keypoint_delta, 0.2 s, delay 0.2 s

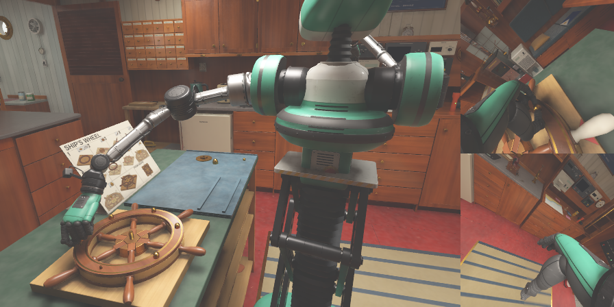R 549 86 1368, 0 100 0, 43 0 91, 96, tips 15 -12 123, 21 106 124, 4 106 125, -13 107 122, -28 104 102. L -421 480 628, 1 100 -5, 23 5 97, 3, tips 17 -33 106, 18 -59 108, 7 -45 63, -10 -43 56, -22 -42 51. Base. Camera 558, -1 34 94, 100 2 0

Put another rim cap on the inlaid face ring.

R500500500 L502505497498499495500500504t500495498i501506497m500500500r500500500l501500500 B500500500
